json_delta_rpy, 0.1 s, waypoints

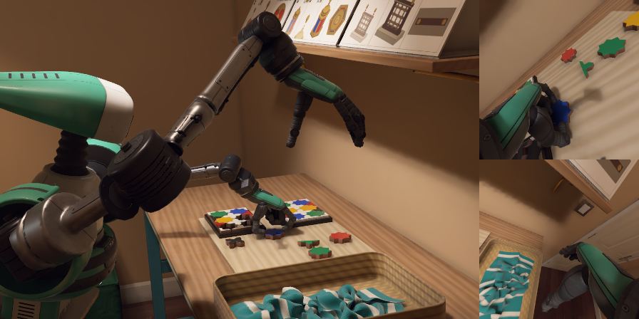R 585 -76 387, 0 0 -100, 100 0 0, 96, tips 15 -12 123, 21 106 124, 4 106 125, -13 107 122, -28 104 102. L 465 469 18, 0 -1 -100, -95 -30 0, 26, tips 16 -18 107, 16 -75 108, 6 -44 69, -10 -40 61, -21 -40 55. Base. Camera 534 -1268 636, -8 97 -23, 100 7 -6

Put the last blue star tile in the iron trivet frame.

{"right": {"position": {"x": 0.1, "y": -0.2, "z": -0.2}, "rotation": {"roll": 0.0, "pitch": -0.1, "yaw": 0.0}}, "left": {"position": {"x": -11.3, "y": 4.6, "z": 24.3}, "rotation": {"roll": 0.0, "pitch": -0.3, "yaw": 0.2}, "grip": 0.12, "thumb": {"thumb_x": 0.1, "thumb_y": -6.0, "thumb_z": -1.9}, "index": {"index_x": 0.5, "index_y": 6.3, "index_z": -1.9}, "middle": {"middle_x": 0.0, "middle_y": 0.0, "middle_z": -3.4}, "ring": {"ring_x": 0.0, "ring_y": 0.0, "ring_z": -2.1}, "little": {"little_x": 1.0, "little_y": -1.0, "little_z": -1.7}}, "base": {"forward": -0.1, "left": -0.1, "turn_left": 0.0}}
